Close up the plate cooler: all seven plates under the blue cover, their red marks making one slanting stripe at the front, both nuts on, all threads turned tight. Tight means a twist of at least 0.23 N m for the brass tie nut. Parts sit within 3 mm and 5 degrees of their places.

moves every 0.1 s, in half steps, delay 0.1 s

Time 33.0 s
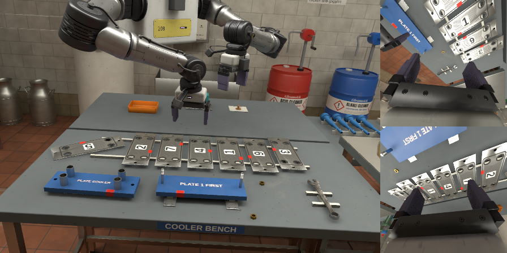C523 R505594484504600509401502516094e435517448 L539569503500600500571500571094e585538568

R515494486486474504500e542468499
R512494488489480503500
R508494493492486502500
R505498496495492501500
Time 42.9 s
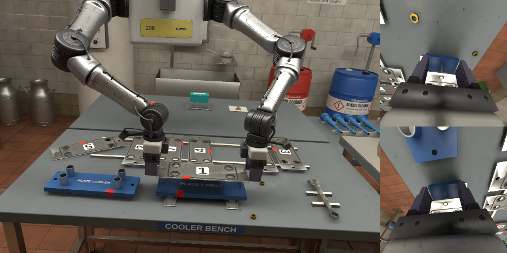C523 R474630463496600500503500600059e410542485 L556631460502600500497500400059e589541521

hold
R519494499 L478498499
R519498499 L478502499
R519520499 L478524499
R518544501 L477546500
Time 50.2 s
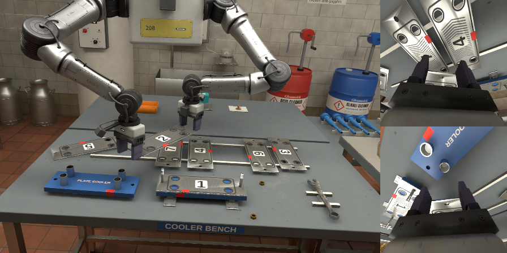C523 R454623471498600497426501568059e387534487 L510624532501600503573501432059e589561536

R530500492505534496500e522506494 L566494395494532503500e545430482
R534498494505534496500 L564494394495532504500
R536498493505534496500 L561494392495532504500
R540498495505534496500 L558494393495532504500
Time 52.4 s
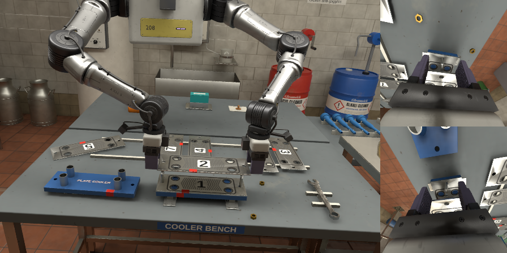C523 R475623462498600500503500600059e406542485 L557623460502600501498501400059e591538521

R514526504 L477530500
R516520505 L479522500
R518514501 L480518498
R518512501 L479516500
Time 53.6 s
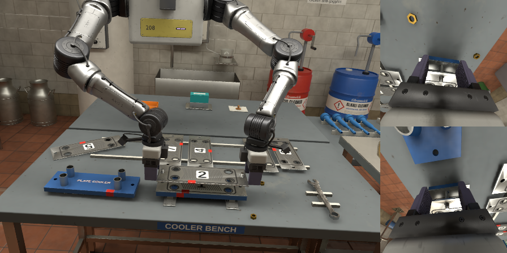C523 R474636462498600500503500600059e410549488 L556636460501600500497500400059e586546521

R511526502e511516509 L487530499
R503510502 L496514500
R495492501500500496500 L504496498
R487480502 L513480498
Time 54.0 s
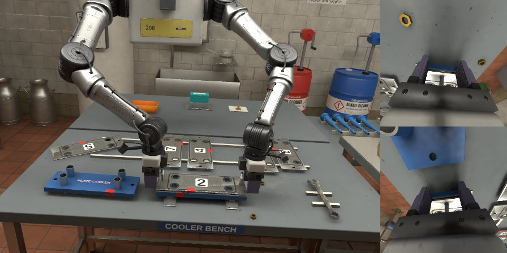C523 R474641462499600500503500600059e410551489 L556641460500600500497500400059e584548521

R487450499 L514450499
R494424499 L506424501e540450503
R499418497 L501418498
R501432498 L500432500
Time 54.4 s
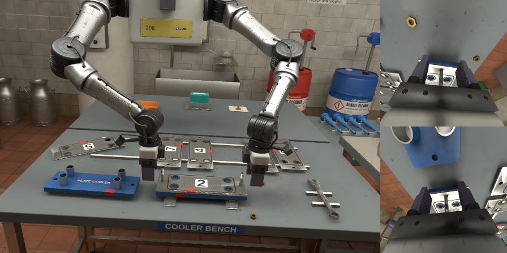C523 R472630462500600500503500600059e403544486 L558630460499600500497500400059e591540522

R499460502 L499462502
hold
L500500500
hold
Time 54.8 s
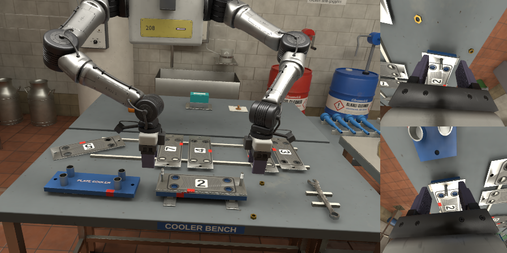C523 R472623462500600500503500600059e402541486 L558623460499600500498500400059e593537522

hold
B500504497
B502511492
B504520485
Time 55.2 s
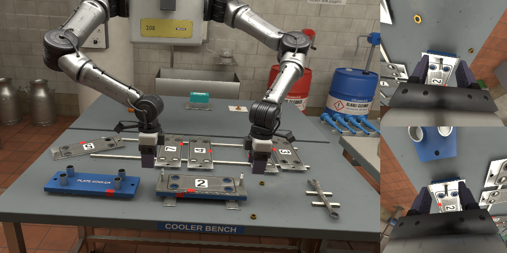C523 R472623462500600500504500600059e403542486 L558623459499600500497500400059e594537521

B505528478
B505536472
B506543466
B506551462
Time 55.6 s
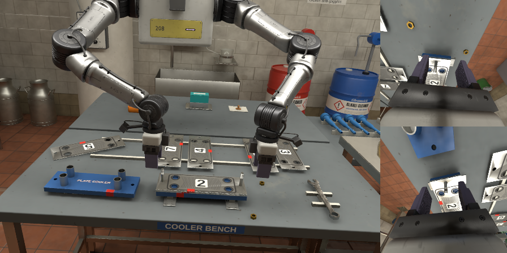C523 R477623463500600500511500599059e409542492 L562623453499600500489500401059e603537512

B505557457
B504562453
B503567450
B500571448
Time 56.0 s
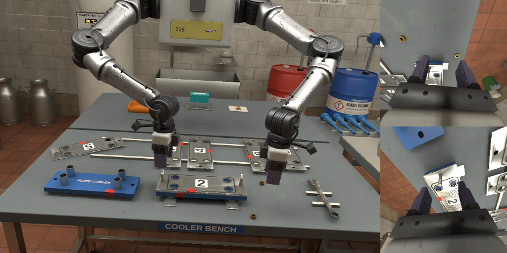C523 R485623464500600500524500597059e422542502 L569623443499600500476500403059e617537497

B497573446
B494574445
B491574446
B489572446
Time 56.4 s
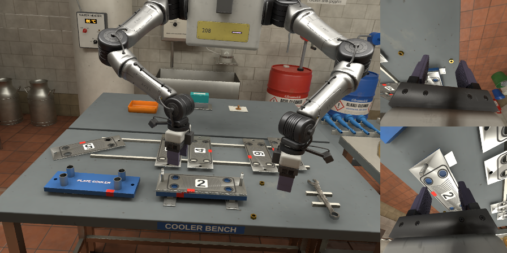C523 R497623470500600500539500592059e440542517 L576623436499600500461500408059e632537482

B487569448
B484565450
B483560453
B483555457
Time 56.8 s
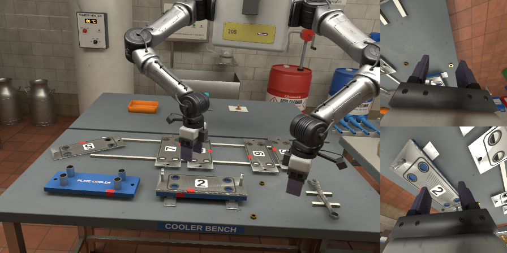C523 R509623477500600500552500585059e459542532 L582623433500600500448500414059e643537469

B483548462
B484541467
B486534472
B488526478
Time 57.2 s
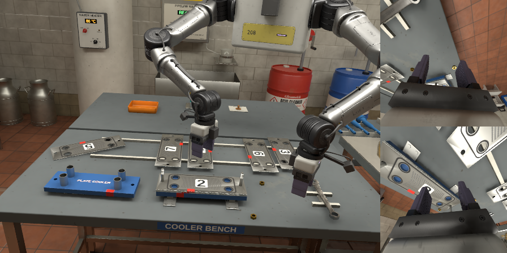C523 R517623483500600500560500580059e474542543 L586623432500600500440500420059e650537462

B491518484
B495510491
hold
hold
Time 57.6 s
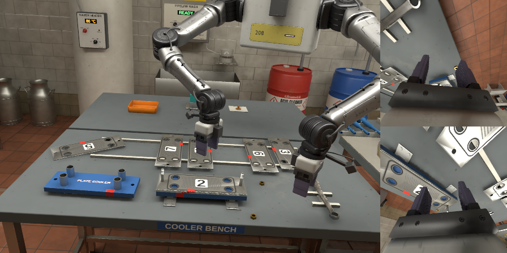C523 R520623486500600500563500578059e478542547 L587623432500600500438500422059e652537461

hold
hold
hold
R520500525500506500500 L507500511500506500500
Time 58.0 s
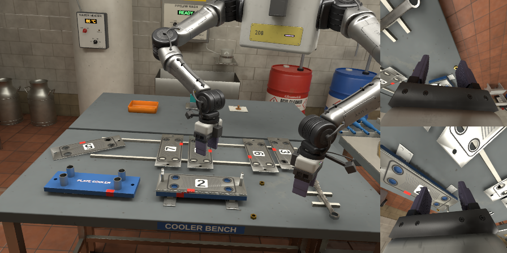C523 R519623486500600500563500578059e478542547 L587623432500600500438500422059e652537461

R539500553500512500500 L515500522500512500500
R557502577500518500500 L524502535500518500500
R564502584500520500500 L524502537500520500500
R570500587500522500500e496520519 L522500541500522500500
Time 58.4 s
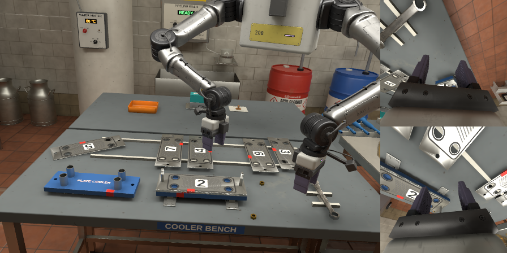C523 R530623499500600500571500570059e475544551 L590623438500600500429500429059e658536461

R571500585500522500500 L522500541500522500500
R572500586501522498500 L521498543500522500500
R572502586503522499500 L521500543500522500500
R573500585502522501500 L519500546500522500500
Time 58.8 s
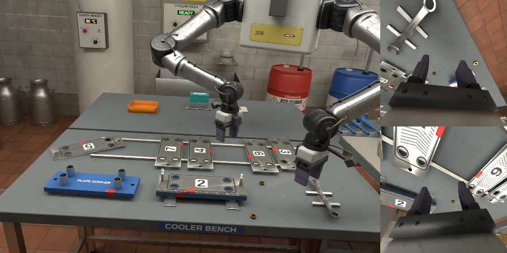C523 R544623517500600500581500558059e477551555 L595623447499600500419500441059e664535462

R574500583500522500500e526542506 L519500546500522500500
R577500582500522500500 L519500546502522501500
R575500581500522500500 L518500548500522500500e520490502
R580500581501522498500 L517500550500522500500
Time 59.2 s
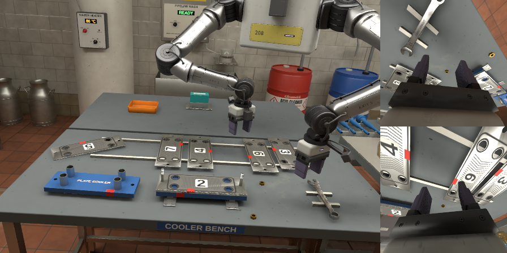C523 R560623534500600500589500545059e483560556 L599623456499600500411499455059e669534463

R578502580501524498500 L516500551500522500500
R579502579500524500500 L517502554501524498500
R579500579500522500500e567560512 L516500556501524498500
R580500577500522500500e573558515 L514500555500522500500
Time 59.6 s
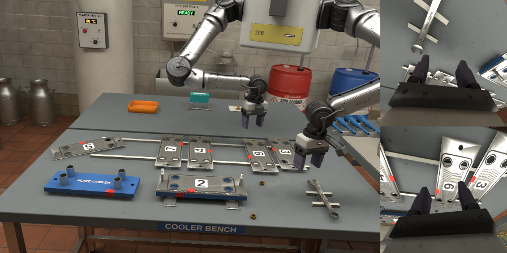C523 R576623551500600500596500529059e495573559 L602623467500600500404500471059e672534463

R581504575500522500500e578560520 L514502555500522500500
R584508575500522500500e584562531 L515508557500522500500
R584510575502522501500e585558536 L515512562500524500500
R583514572500524500500e587552542 L515516562502524501500
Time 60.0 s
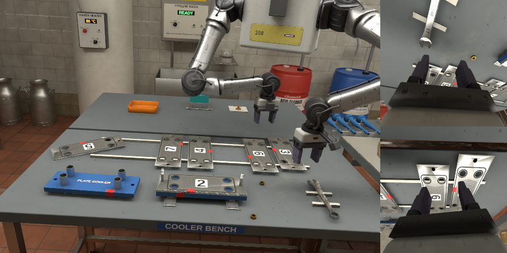C523 R593624566500600500599500514059e512586565 L605624479500600500401500486059e674536464

R581524571500522500500e584546547 L514524564502522501500
R577540566500520500500e577540550 L511538560500520500500
R569552556501518498500e566532550 L509552556500518500500
R545558538501514498500e541522538 L507560536500512500500
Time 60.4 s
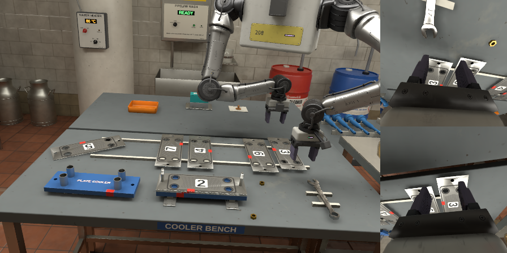C523 R609631579500600500600500498059e528594575 L608632492500600500400499501059e672541466

R522558518e519510523 L503558518500506500500
R504540505500502500500 L501540503
R500520500 L497520501500502500500
L500506500
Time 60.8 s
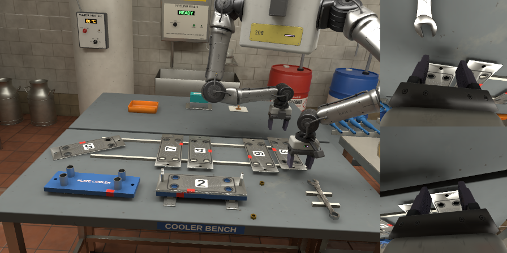C523 R612640582500600500600500495059e531595579 L608640494500600500400500504059e670547468

R500502500
hold
hold
R500500500
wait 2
L499500497
hold
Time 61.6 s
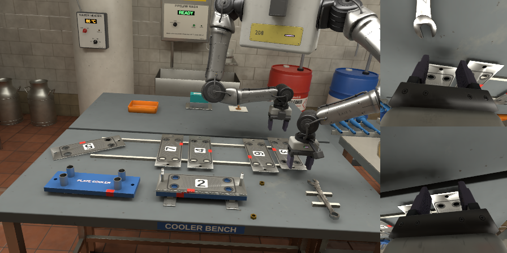C523 R612640582500600500600500495059e531595579 L608640494500600500400500505059e669547468

hold
hold
R500518496 L501518503
R501536491 L501536505
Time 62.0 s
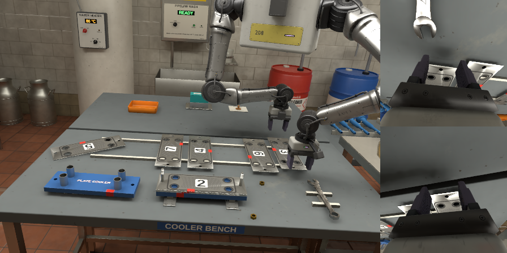C523 R612641582500600500600500495059e531595579 L608641494500600500400500505059e669547468

R500544493 L501544505
R499538495 L500536504
R499524490 L499522509
R498508483 L500508516
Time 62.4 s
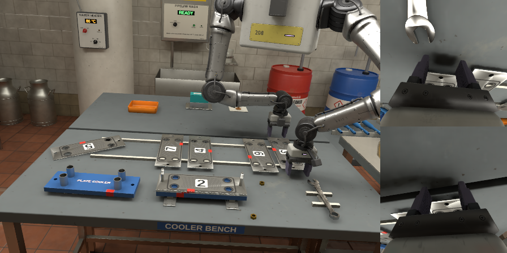C523 R612649580500600500600500495059e531596580 L608649495500600501400500505059e667552470

R500500479e499496481 L500500521
R499496478 L501496522
R499476481 L501478519
R499450481 L501452519
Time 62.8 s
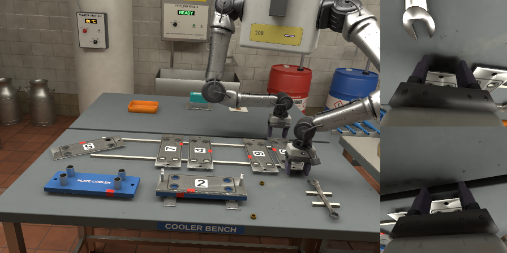C523 R612648578500600502600500495059e530595577 L608647497500600498400500505059e668552470

R496418479 L502420517504498500500
R488400472496496500500e491486467 L500400512504494500500
R461408456496486500500e465474449 L499410495506486501500
R430432438494476499500e435464441 L494434478506476501500
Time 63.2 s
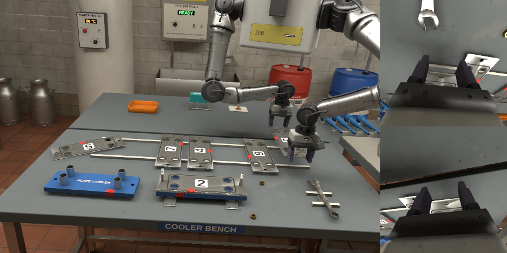C523 R609630577500600503600500499059e528593573 L608630495500600497400500501059e673543467

R408456423493470500500e410452440 L490458466506468501500
R401472419494468499500e400442441 L487472467506466501500
R403482413494468499500 L487484467506466501500
R405486410494468499500 L486490469506466501500
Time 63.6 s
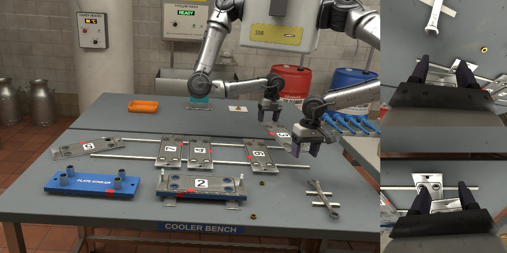C523 R590624564500600503598500521060e508583563 L607623484501600497402500479059e675538466

R406490411494468499500 L484494472508466502500
R408492407494468499500e411420469 L483496474507466504500
R409494405494468499500e419418471 L481498477505466503500
R413494403494468499500e427420478 L478498478505466503500e487500495
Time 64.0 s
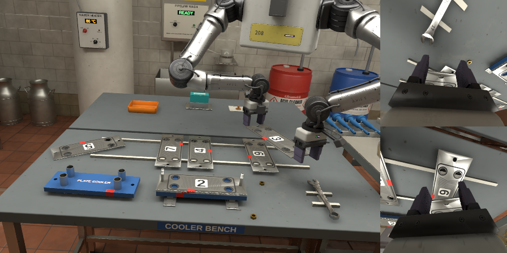C523 R570623549499600503590500543060e490568557 L605623475501600498410499457059e676537466

R417496405495468497500e437424484 L476500481505466503500
R419494401493468496500 L473498482505468503500
R421494401493468496500 L470498485505468503500
R424494400494470499500 L467498485505468503500
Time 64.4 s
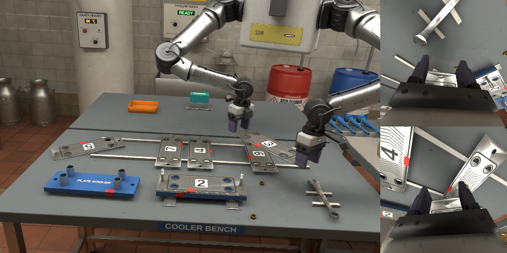C523 R551623532499600503578499562060e478553556 L602623468501600498422499438059e673537465

R427494399494468499500 L466498487505468503500
R429494396493468496500e483448481 L464496486507468504500
R432494395493468496500 L460496488506468506500
R433494396495468497500 L458498489504468505500
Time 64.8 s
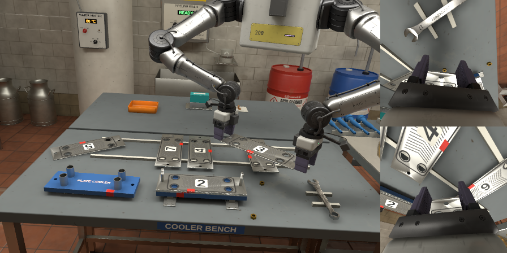C523 R534623514499600502562499578059e473542553 L598623462501600498438499422059e670539465

R439494397495468497500 L457498491504468505500
R442494397495468497500 L454496492504468505500
R444494393495468497500 L450494490504468505500
R448494395495470497500e524486463 L450496490502468504500
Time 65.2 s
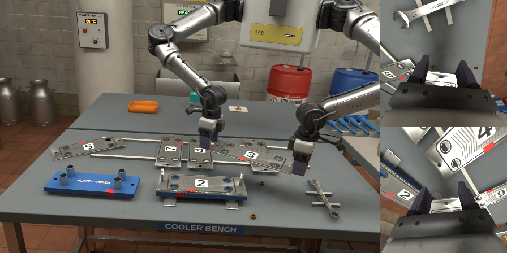C523 R518623494498600502543499590059e474538549 L592623459501600499457500410059e665541464

R458494406496472495500e528492463 L451496492502472504500
R469496422496476495500e527498470 L455494494504476505500
R492498451e520504482 L466494499503486506500
R510498478e510502492 L477494503501494505500
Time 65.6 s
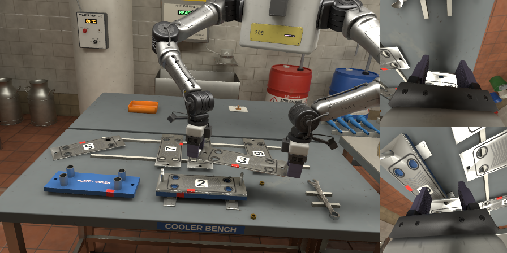C523 R508623480498600502528499596059e478536543 L587623456502600499472500404059e660543464

R520498493
R519498495496500495500
hold
hold
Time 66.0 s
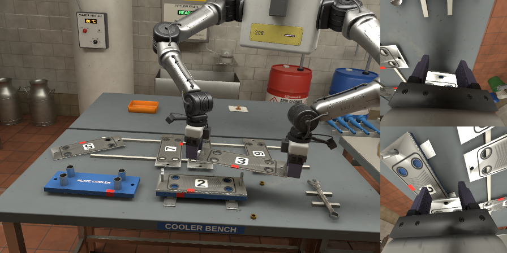C523 R508623479498600501528500596059e478536543 L587623456502600499472499404059e660543464

R519498495498500496500 L482496503 B501499500
B504494504
B508484510
B514472518
B520460525
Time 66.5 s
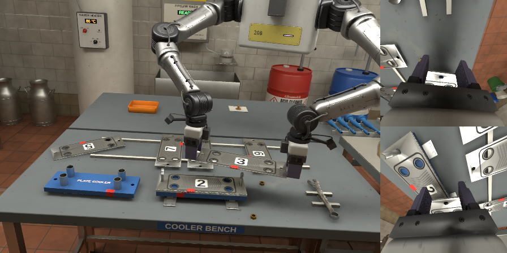C523 R506623478498600501526500596059e473536540 L585623456502600499474499404059e657543465

B524450531
B525443534
B525440536
B525438538
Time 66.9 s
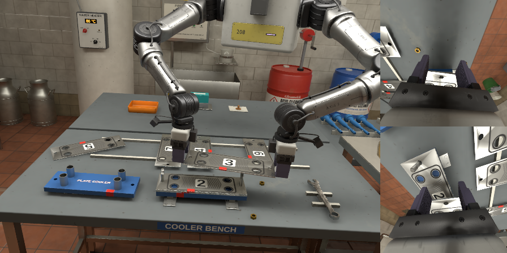C523 R493623471498600501518500598059e454536530 L573623457502600499482499402059e643543473

B523439537
R521498496 B519443534
B514451529
B511460524
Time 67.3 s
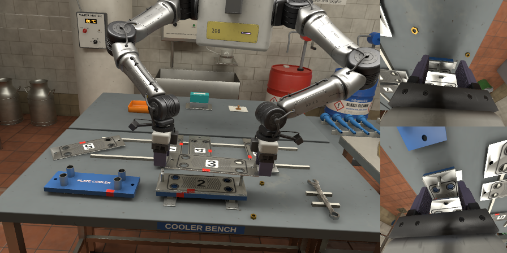C523 R478623464498600501507500600059e435536520 L560623458502600499493499400059e629543482

B508472517
B504484509
hold
hold
